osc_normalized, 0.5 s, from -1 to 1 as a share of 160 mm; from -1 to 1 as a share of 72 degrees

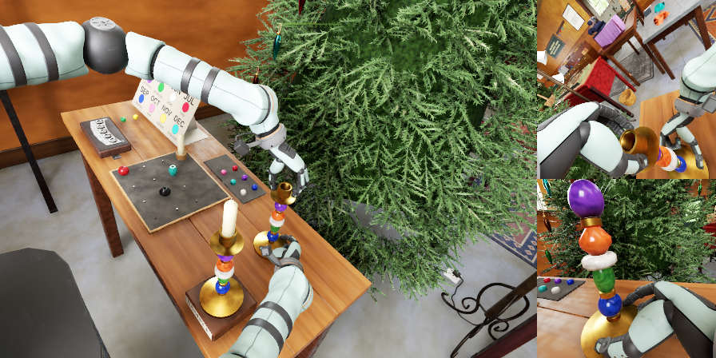R 579 -10 15, 2 80 -60, 100 -1 2, 38, tips 21 5 104, 19 75 106, 5 37 56. L 580 3 210, 0 0 -100, -62 79 0, 34, tips 15 -16 105, 20 -63 105, 5 -63 105. Base. Camera 172 -323 662, 56 52 -64, 76 -63 15

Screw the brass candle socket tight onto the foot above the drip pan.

[0.000, 0.000, 0.000, 0.000, 0.000, 0.000, 0.43, 0.000, 0.000, 0.000, 0.000, 0.000, 0.000, 0.000, 0.000, 0.000, -0.010, 0.000, 0.000, 0.002, -0.001, 0.558, 0.25, -0.005, -0.020, 0.000, 0.000, 0.018, 0.000, 0.000, 0.019, 0.000, 0.000, 0.000, 0.000]
